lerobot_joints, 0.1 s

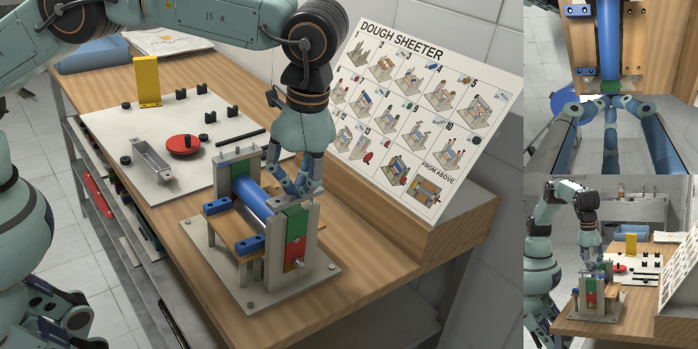R joints 53 46 45 9 87 -21, 397 -496 225, 1 6 -100, 85 -53 -3, 2, tips 0 -9 146, 9 5 147, -7 4 146. Torso joints 280. Base. Camera 13 -978 660, 46 69 -56, 84 -54 2
{"j1.pos": 52.8, "j2.pos": 46.1, "j3.pos": 45.0, "j4.pos": 8.6, "j5.pos": 87.0, "j6.pos": -21.2, "grip.pos": 2, "thumb_x.pos": 0.0, "thumb_y.pos": -8.8, "thumb_z.pos": 146.3, "index_x.pos": 8.8, "index_y.pos": 4.9, "index_z.pos": 146.7, "middle_x.pos": -7.4, "middle_y.pos": 4.2, "middle_z.pos": 145.6, "t1.pos": 280.0, "forward.pos": 0.0, "left.pos": 0.0, "turn_left.pos": 0.0}

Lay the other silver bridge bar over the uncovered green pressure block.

{"j1.pos": 52.8, "j2.pos": 45.9, "j3.pos": 46.2, "j4.pos": 8.6, "j5.pos": 85.9, "j6.pos": -21.4, "grip.pos": 0, "thumb_x.pos": 0.0, "thumb_y.pos": 3.5, "thumb_z.pos": 139.7, "index_x.pos": -7.3, "index_y.pos": -6.8, "index_z.pos": 134.8, "middle_x.pos": 6.6, "middle_y.pos": -3.7, "middle_z.pos": 136.4, "t1.pos": 280.1, "forward.pos": 0.0, "left.pos": 0.0, "turn_left.pos": 0.0}
